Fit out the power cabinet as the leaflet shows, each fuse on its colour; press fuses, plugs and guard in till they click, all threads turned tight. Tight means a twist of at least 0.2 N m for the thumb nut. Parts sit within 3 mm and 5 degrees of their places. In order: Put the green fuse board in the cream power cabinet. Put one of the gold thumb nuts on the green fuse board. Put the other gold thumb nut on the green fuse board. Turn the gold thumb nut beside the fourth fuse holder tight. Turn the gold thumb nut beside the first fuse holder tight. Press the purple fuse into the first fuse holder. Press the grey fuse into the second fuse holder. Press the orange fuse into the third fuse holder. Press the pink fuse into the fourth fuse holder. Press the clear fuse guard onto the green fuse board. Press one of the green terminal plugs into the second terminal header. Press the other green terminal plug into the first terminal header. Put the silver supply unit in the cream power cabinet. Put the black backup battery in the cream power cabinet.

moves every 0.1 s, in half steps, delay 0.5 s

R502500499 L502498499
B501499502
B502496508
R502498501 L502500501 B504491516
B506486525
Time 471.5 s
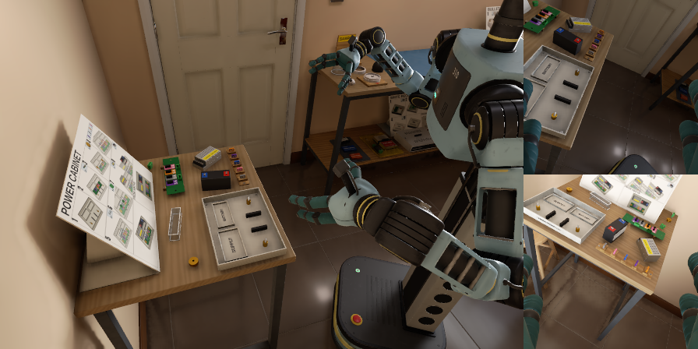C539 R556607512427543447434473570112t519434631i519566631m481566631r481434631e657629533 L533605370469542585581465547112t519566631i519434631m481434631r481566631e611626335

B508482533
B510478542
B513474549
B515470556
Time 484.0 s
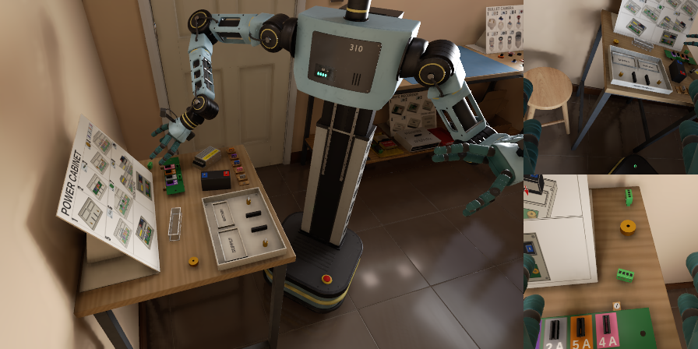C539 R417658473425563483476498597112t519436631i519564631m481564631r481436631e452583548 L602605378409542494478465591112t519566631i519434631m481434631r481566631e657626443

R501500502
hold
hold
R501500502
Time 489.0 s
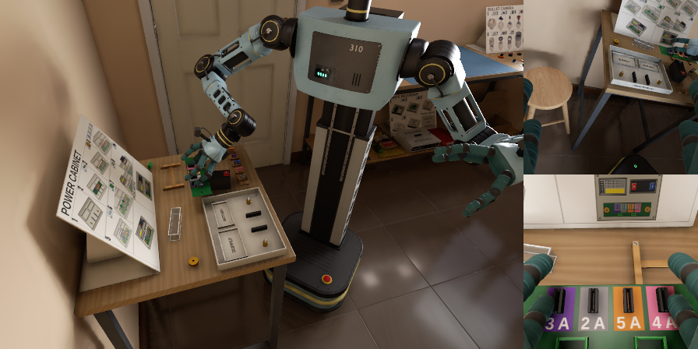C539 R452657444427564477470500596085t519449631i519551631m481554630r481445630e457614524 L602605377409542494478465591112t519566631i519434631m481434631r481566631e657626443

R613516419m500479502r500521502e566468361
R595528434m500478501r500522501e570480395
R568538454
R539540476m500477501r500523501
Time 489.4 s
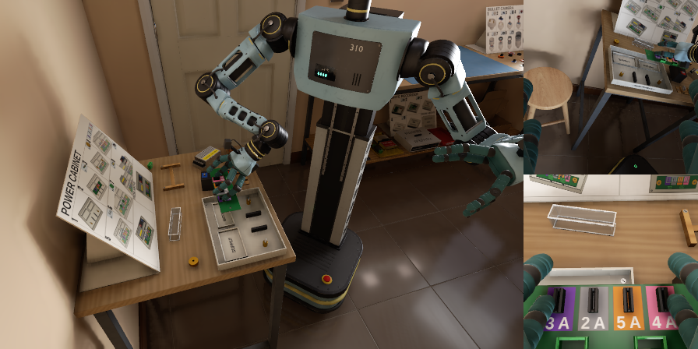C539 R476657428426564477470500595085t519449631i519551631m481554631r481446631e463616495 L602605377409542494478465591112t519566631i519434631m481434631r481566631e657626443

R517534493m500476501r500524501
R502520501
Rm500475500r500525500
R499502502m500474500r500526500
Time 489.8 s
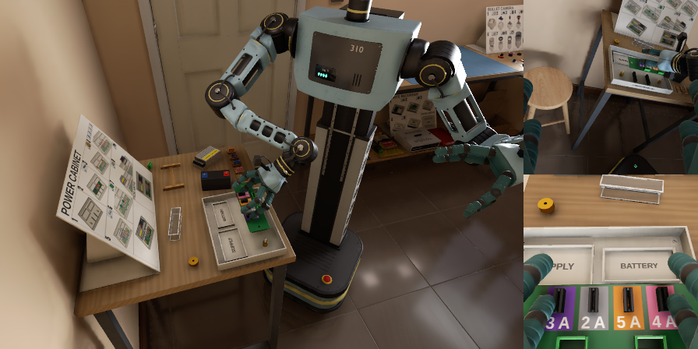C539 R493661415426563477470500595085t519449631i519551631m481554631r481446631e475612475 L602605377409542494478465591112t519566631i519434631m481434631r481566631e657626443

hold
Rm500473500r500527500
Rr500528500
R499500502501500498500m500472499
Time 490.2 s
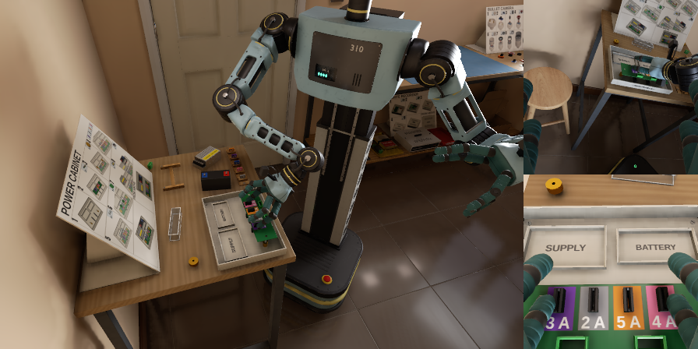C539 R495665414427564477470500595085t519449631i519551631m481554631r481446631e478613474 L602605378409542494478465591112t519566631i519434631m481434631r481566631e657626443

R496504501503502495500m500471499r500529500
R496506501r500530499
R498510501m500470499
R499510502r500531499
R499512502m500469499r500532499
R499512502m500468499
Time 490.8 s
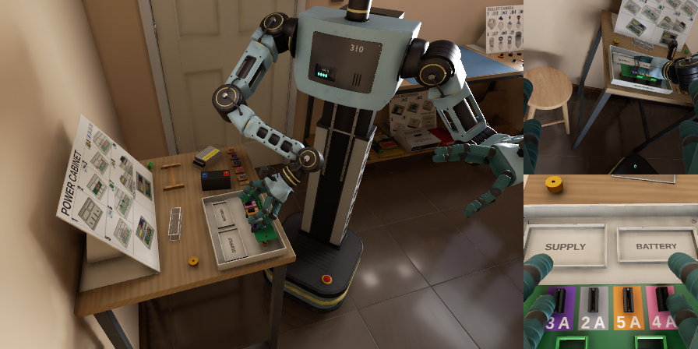C539 R495666414428565477470500595085t519449631i519551631m481554631r481446631e478614475 L602605377409542494478465591112t519566631i519434631m481434631r481566631e657626443

R501512502m500467499r500533499
R501512502r500533498
R501512502m500466498r500534498
R499512502m500465498
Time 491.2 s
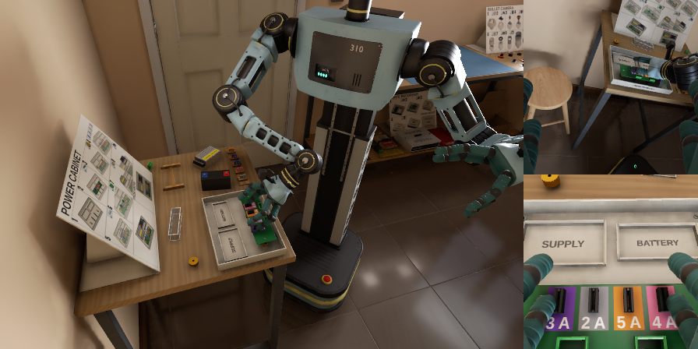C539 R495668413428566478471500596085t519449631i519551631m481554630r481446631e478614475 L602605377409542494478465591112t519566631i519434631m481434631r481566631e657626443

R499510504r500535498
R499508504m500464498
Rm500463498r500536498
R499500502500500500500r500537497
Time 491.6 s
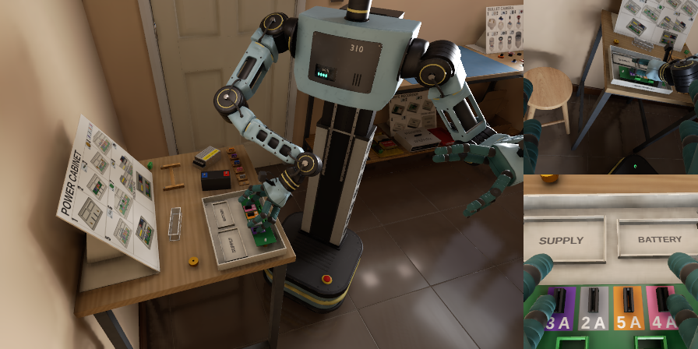C539 R495670413428566478471500596085t519449631i519551631m481554630r481446631e479615475 L602605377409542494478465591112t519566631i519434631m481434631r481566631e657626443

Rm500462497
Rr500538497
Rm500461497
Rm500460497r500539497
hold
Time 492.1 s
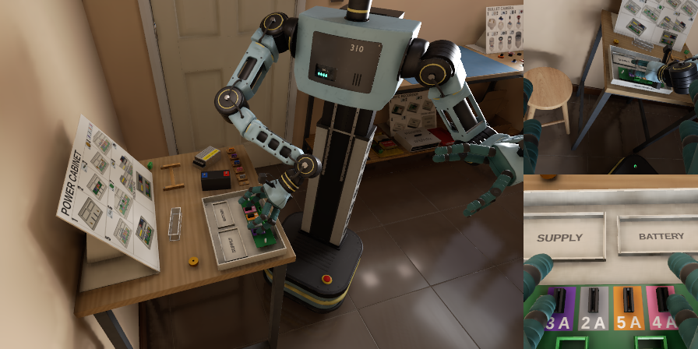C539 R495671413428566478471500596085t519449631i519551631m481554630r481446631e479615475 L602605377409542494478465591112t519566631i519434631m481434631r481566631e657626443

Rt500499500i500502500m500461497r500538497
Rt500487500i500513500m500472505r500527505
Rt500485500i500515500m500476507r500523507
R499500502m500478507r500521507
Rm500480506r500519506
Rm500483504r500516504
Rm500485503r500514503
Rm500487503r500512502
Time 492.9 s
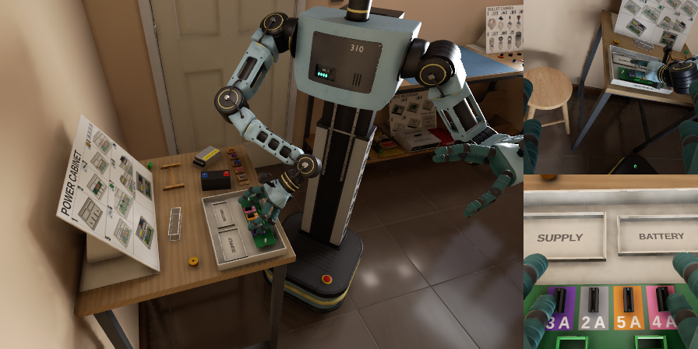C539 R495671413428566478471500596110t519436631i519563631m481554634r481446634e479615475 L602605378409542494478465591112t519566631i519434631m481434631r481566631e657626443

R494504502m500489502r500510502
R494502502m500491502r500507501
R494502502500500500500m500493501r500505501
R496500501m500495500r500503500
R496498501m500497500r500501500
Rm500499499r500500499
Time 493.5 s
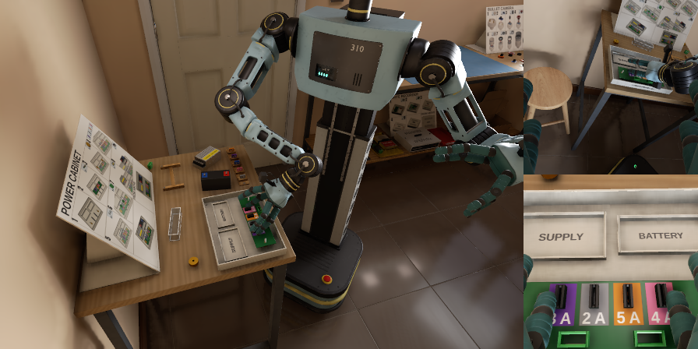C539 R495671413429566478470500596112t519434631i519566631m481555636r481445636e479615475 L602605378409542494478465591112t519566631i519434631m481434631r481566631e657626443

R499496502m500501499r500498499
R499492502m500503499r500496498
R501488502m500505499r500494498
R499486502m500508498r500493498
R499484502m500507497r500494498
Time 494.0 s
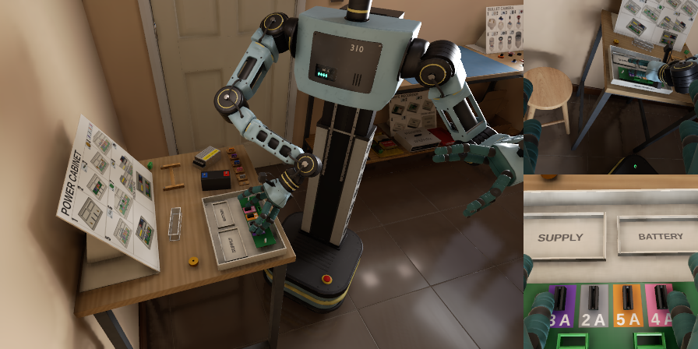C539 R495671413429567478470500596112t519434631i519566631m481556635r481443635e479615475 L602605377409542494478465591112t519566631i519434631m481434631r481566631e657626443

R499486502m500505498
hold
hold
hold
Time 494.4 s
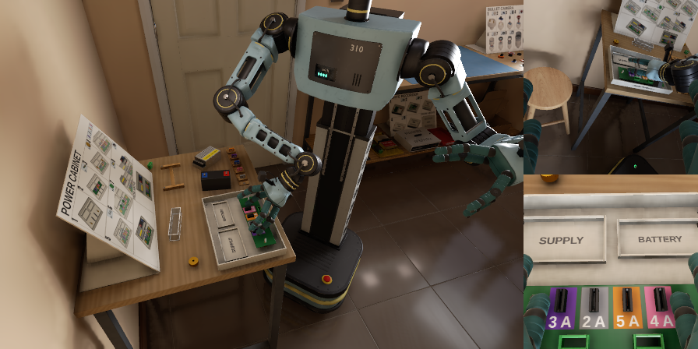C539 R495669413429566478470500596112t519434631i519566631m481561633r481438633e478614475 L602605377409542494478465591112t519566631i519434631m481434631r481566631e657626443

R499498502498502499500t500501500i500499500m500499500r500501500
R495488506486510494500t500513500i500488500m500489500r500512500
R489478512470518490500m500489500
R470468526451530484500t500511500i500489500m500490500r500510500
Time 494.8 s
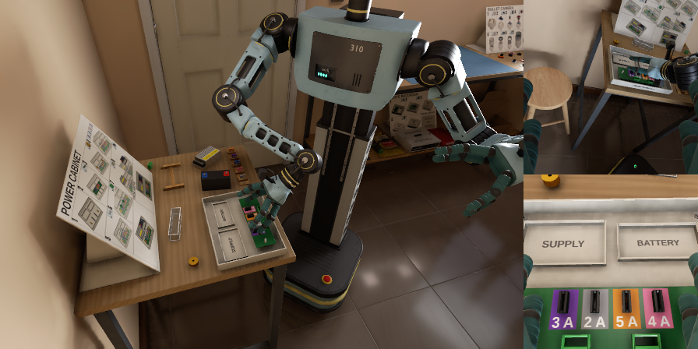C539 R495667413429566478470500596112t519434631i519566631m481565631r481434631e478614475 L602605377409542494478465591112t519566631i519434631m481434631r481566631e657626443

R450464540439538477500t500511499i500490499m500490499r500510499
R420462560431544471500t500512500i500489500m500490500r500510500
R397464575427546468500t500512500i500489500m500490500r500511500
R379468589431544467500t500513500i500488500m500489500r500511500
R372474593438540467500t500512500i500489500m500489500r500511500
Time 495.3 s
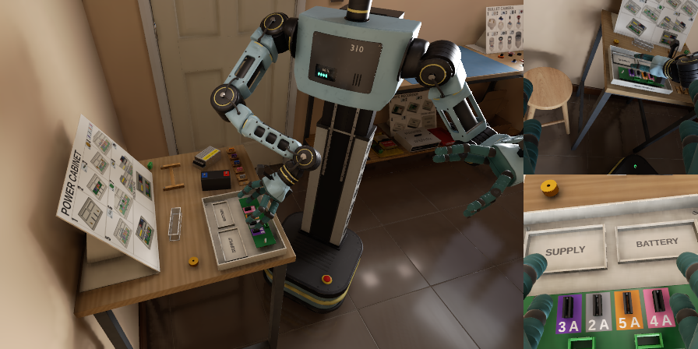C539 R493664415430567474479515597091t519447631i519554631m481555632r481445632e475614478 L602605377409542494478465591112t519566631i519434631m481434631r481566631e657626443

R368478596444538467500t500512500i500489500m500489500r500511500
R368484595449534470500t500505500i500488500m500489500r500512500
R368486595453534468500t500501500i500499500m500496500r500503500
R368490595457532469500t500509498i500487497m500487497r500513497
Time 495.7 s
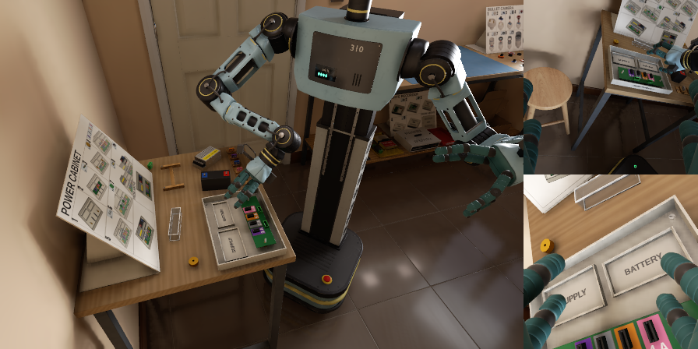C539 R478658425435567464510555583063t519462631i519542631m481543632r481458632e460613499 L602605377409542494478465591112t519566631i519434631m481434631r481566631e657626443

R368494595458530467500t500502500i500496500m500495500r500505500
R368496595460530466500t500510498i500482496m500483496r500518496
R366498595460530466500t500497501i500501501m500500501r500499501
R365500593460530464500
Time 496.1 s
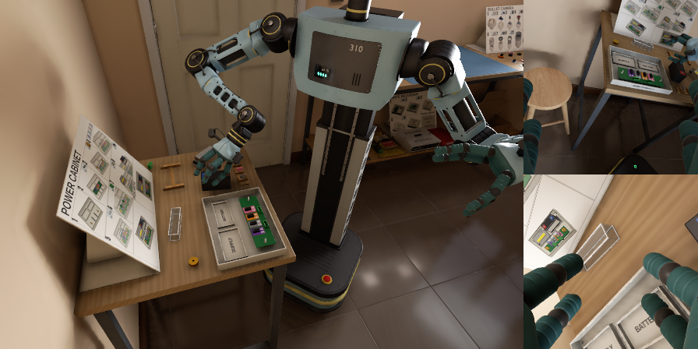C539 R455655441440567456539572557043t519472631i519530631m481531632r481469632e450599529 L602605378409542494478465591112t519566631i519434631m481434631r481566631e657626443

R367504591461532462500t500495501
R367508591460532458500
R365514587459534454500
R364518583458538450500m500501500
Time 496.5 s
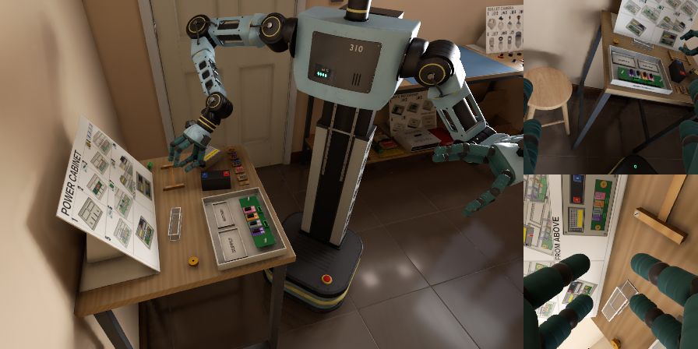C539 R432655457445567450562573530024t519479630i519519630m481520630r481481630e451578548 L602605378409542494478465591112t519566631i519434631m481434631r481566631e657626443

R368526574455542443500
R376532559456544438500
R399534533459542441500
R426534510465536448500
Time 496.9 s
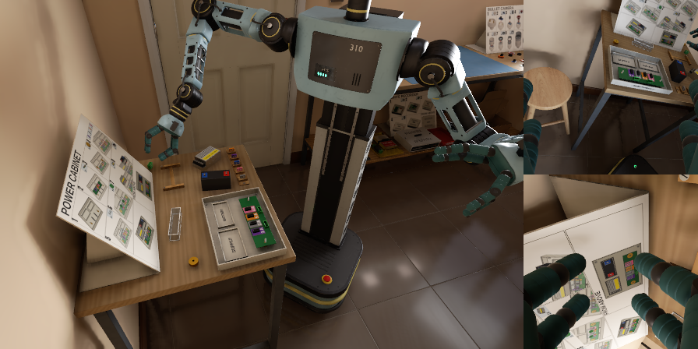C539 R408656471451567444581559500036t519474631i519526631m481525631r481474631e455568555 L602605378409542494478465591112t519566631i519434631m481434631r481566631e657626443

R452536485476528461500
R470538469486520473500
R484536467
R495532476496506495500
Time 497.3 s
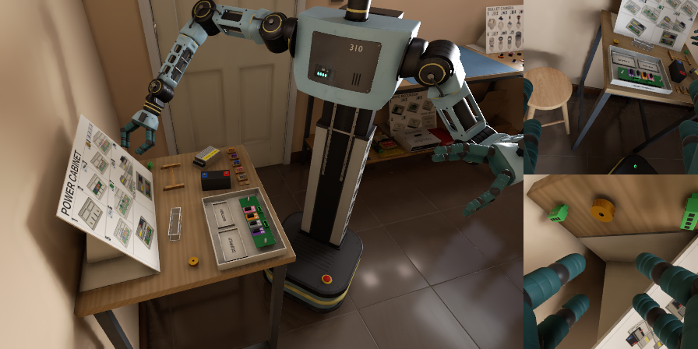C539 R386661482460567437592523467036t519474631i519526631m481526631r481474631e454575553 L602605378409542494478465591112t519566631i519434631m481434631r481566631e657626443

R499520490
R501510498
hold
hold
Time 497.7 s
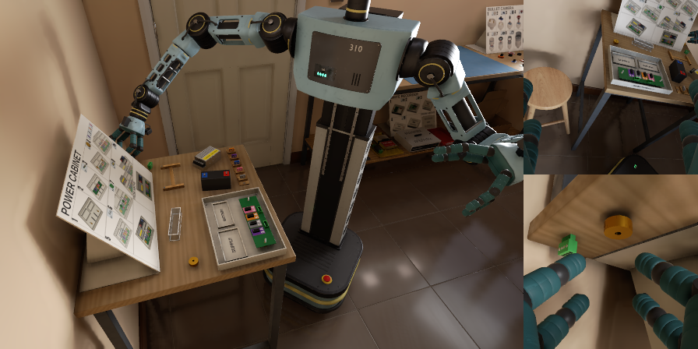C539 R379668478465567435589500453036t519474631i519526631m481526631r481474631e450583544 L602605378409542494478465591112t519566631i519434631m481434631r481566631e657626443

hold
hold
hold
R502498499
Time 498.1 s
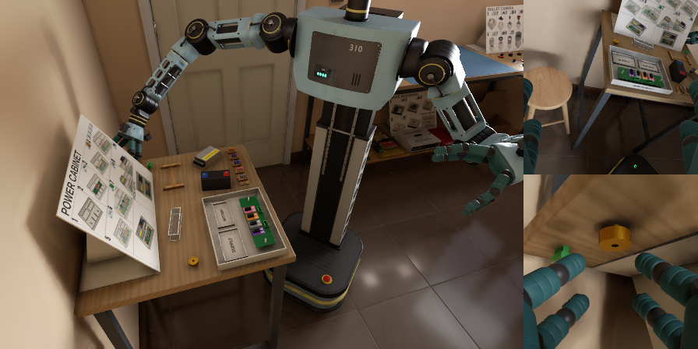C539 R379671477465567434588500453036t519474631i519526631m481526631r481474631e450586542 L602605378409542494478465591112t519566631i519434631m481434631r481566631e657626443

hold
hold
R502498501
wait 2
R506500500
R510504499501498502500
R510510499
R506516498
R502518499
R501518502
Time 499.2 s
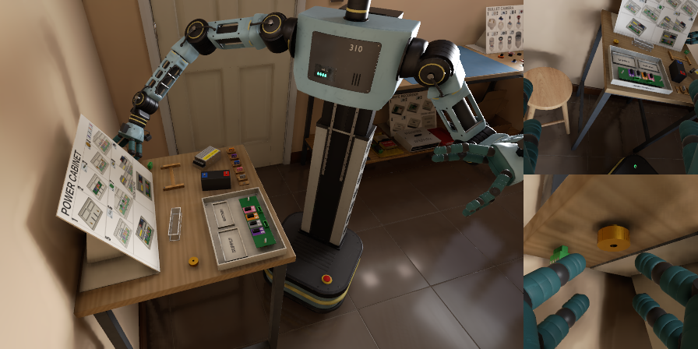C539 R379671476465567434588500453036t519474631i519526631m481526631r481474631e450585542 L602605378409542494478465591112t519566631i519434631m481434631r481566631e657626443

R502512501
hold
R502500501
hold
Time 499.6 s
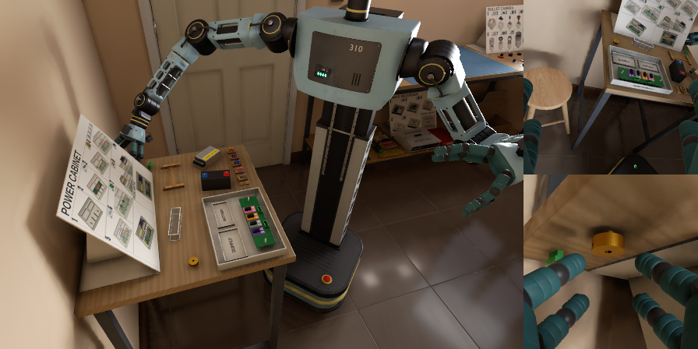C539 R380673476465567434588501453036t519474631i519526631m481526631r481474631e450587542 L602605378409542494478465591112t519566631i519434631m481434631r481566631e657626443

hold
Rt500505500i500495500m500494500r500506500
hold
Rt500505500i500495500m500494500r500506500
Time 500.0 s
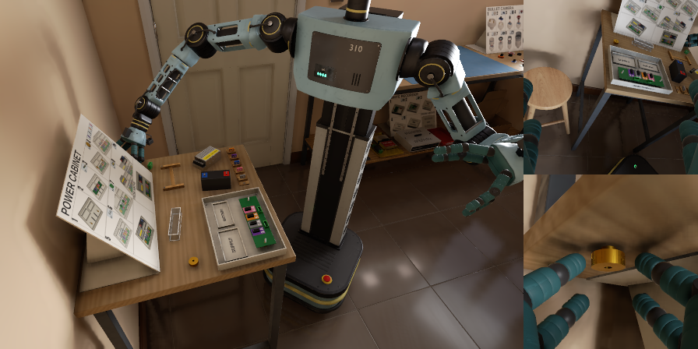C539 R380675476465567434588501453036t519474631i519526631m481526631r481474631e450588541 L602605378409542494478465591112t519566631i519434631m481434631r481566631e657626443

Rt500505500i500495500m500494500r500506500
Rt500505500i500495500m500494500r500506500
Rt500505500i500495500m500494500r500506500
Rt500499500i500499500m500494500r500506500
Rm500494500r500506500
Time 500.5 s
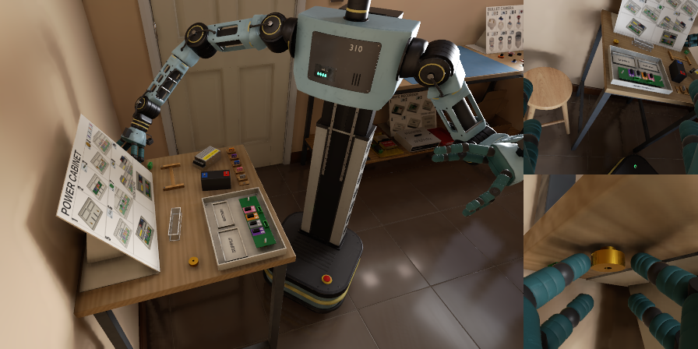C539 R380675476465567434588501453027t519479631i519522631m481521631r481479631e450588541 L602605378409542494478465591112t519566631i519434631m481434631r481566631e657626443

Rm500494500r500506500
Rm500494500r500506500
Rt500501500m500494500r500506500
Rt500503499i500494498m500496498r500504498
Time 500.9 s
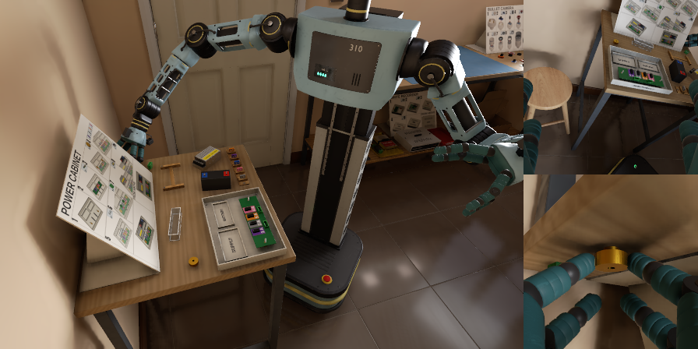C539 R380675476465567434588501453022t519482632i519519632m481514631r481486631e450588541 L602605378409542494478465591112t519566631i519434631m481434631r481566631e657626443

Rt500507498i500488496m500492495r500508495
Rt500511496i500482493m500486492r500514492
R503490511t500511496
R508474527t500511496m500486493r500514493
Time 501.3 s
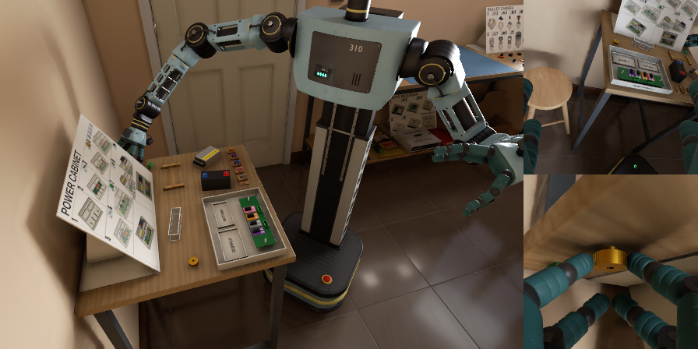C539 R380675476465567434588501453023t519480631i519519632m481507632r481493632e450588541 L602605378409542494478465591112t519566631i519434631m481434631r481566631e657626443

R533456534i500483493
R573442522500502500500
R597446502
R592460485
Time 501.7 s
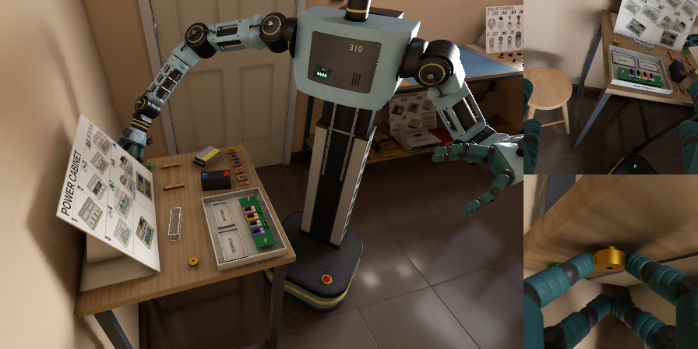C539 R380675476465567434588501453019t519482631i519517631m481506630r481494630e450588541 L602605378409542494478465591112t519566631i519434631m481434631r481566631e657626443

R572476476
R559486474
R555488475
R559488474
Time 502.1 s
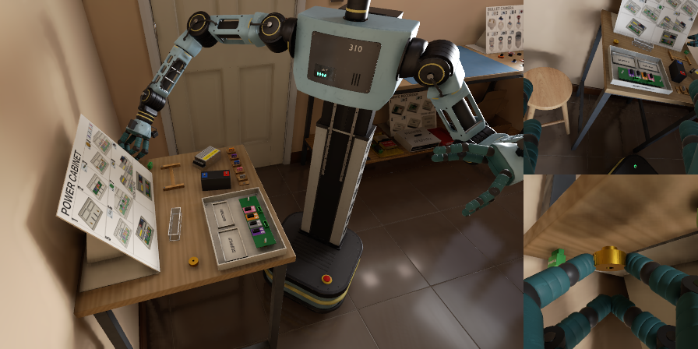C539 R389667480464567435588501452019t519482630i519517631m481505630r481494630e452577550 L602605378409542494478466591112t519566631i519434631m481434631r481566631e657626443

R571488464499500498500e525530534 Le500500500
R580486455e526536532
R589484444e516530518
R603480433e502516501
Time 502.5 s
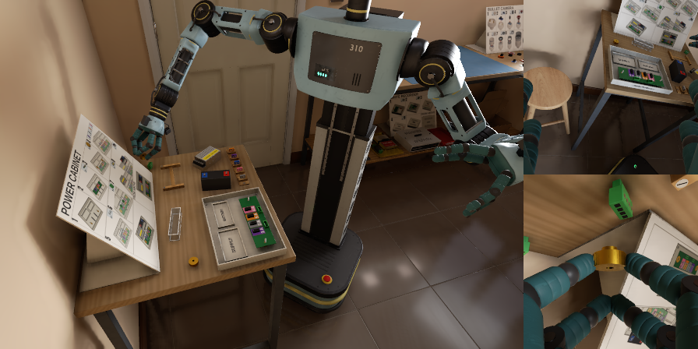C539 R400663476464567435588501452019t519482630i519517631m481505630r481494630e455574555 L602605377409542494478465591112t519566631i519434631m481434631r481566631e657626443

R619478424e485502479
R631476416e468492457
R637478414498500501500e456492436
R639478414
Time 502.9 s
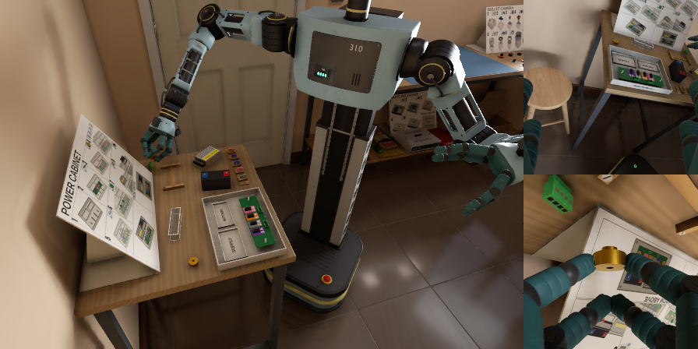C539 R415661468464568436588500452019t519482630i519517631m481505630r481494630e459579561 L602605378409542494478465591112t519566631i519434631m481434631r481566631e657626443

R639480414
R640480416
R640482418499500498500
R641482422
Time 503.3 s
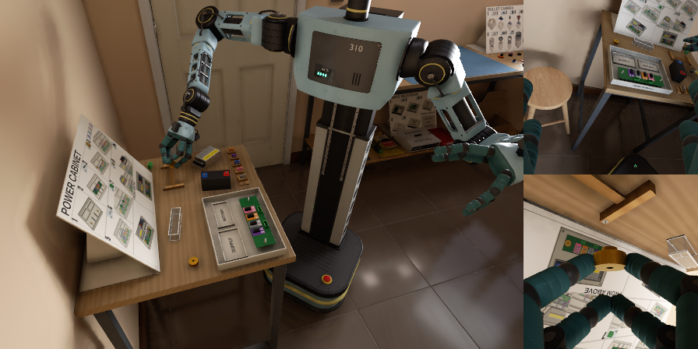C539 R437657454464567436587501451019t519482630i519517631m481505630r481494630e455578555 L602605378409542494478465591112t519566631i519434631m481434631r481566631e657626443

R644484423
R647486426500500500500
R646488430500502500500e528538318
R648490438
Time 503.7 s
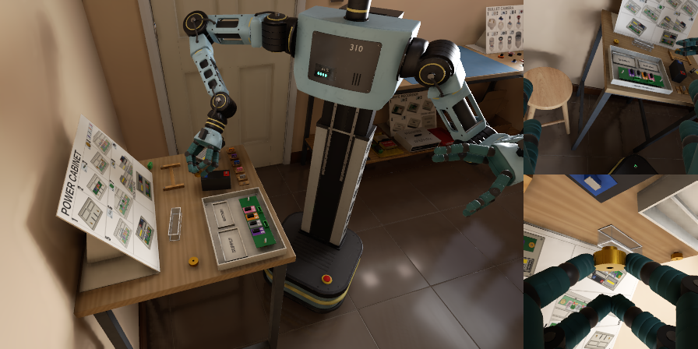C539 R458654441464567435587500451019t519482630i519517631m481505630r481494630e447580535 L602605378409542494478465591112t519566631i519434631m481434631r481566631e657626443

R647492447
R638500466
R622506488
R591514512e557536434
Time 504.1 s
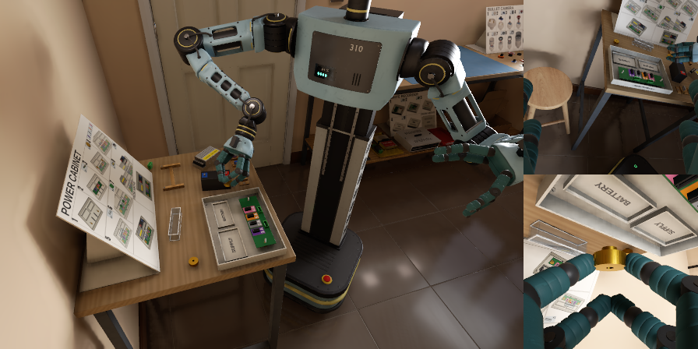C539 R483652428463567436587500451019t519482630i519517631m481505630r481494630e447586506 L602605377409542494478465591112t519566631i519434631m481434631r481566631e657626443

R560516526
R530514524
R511508515499500498500
hold
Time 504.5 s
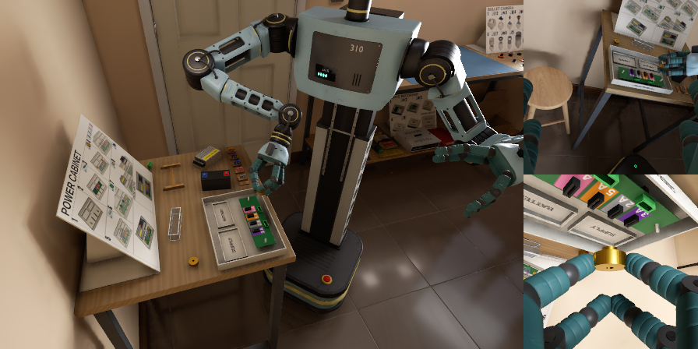C539 R507652420463567436587500450019t519482630i519517631m481505630r481494630e459594482 L602605377409542494478465591112t519566631i519434631m481434631r481566631e657626443

hold
hold
hold
hold
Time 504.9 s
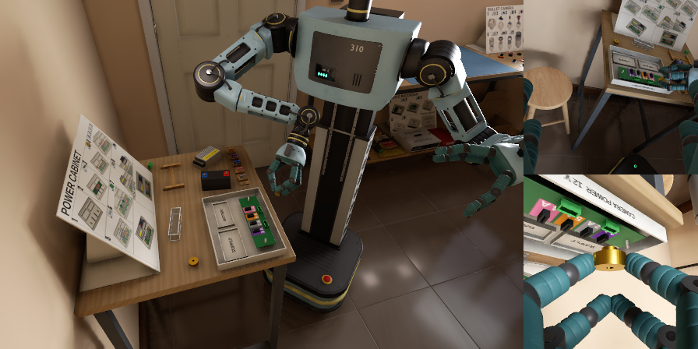C539 R515654424463567436587500450019t519482630i519517631m481505630r481494630e464598477 L602605378409542494478465591112t519566631i519434631m481434631r481566631e657626443

R497500505
hold
R497500505501502502500
hold
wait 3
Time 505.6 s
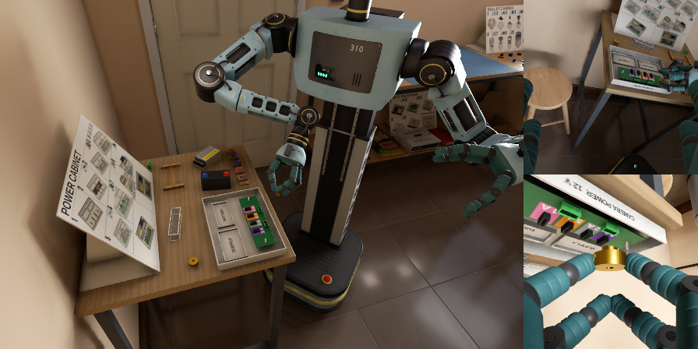C539 R515654424463567436587500450019t519482630i519517631m481505630r481494630e463598478 L602605377409542494478465591112t519566631i519434631m481434631r481566631e657626443

B501502495
B503507484
B506513471
B509519459
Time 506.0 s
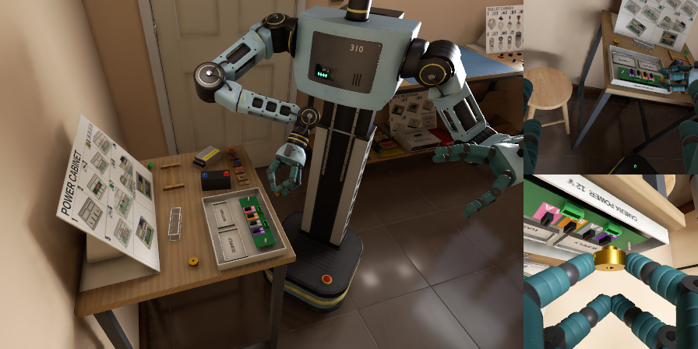C539 R514654424462567436586501449019t519482630i519517631m481505630r481494630e464598477 L602605377409542494478465591112t519566631i519434631m481434631r481566631e657626443

B511524448
R502500499 B514528438
B516531431
B517534425
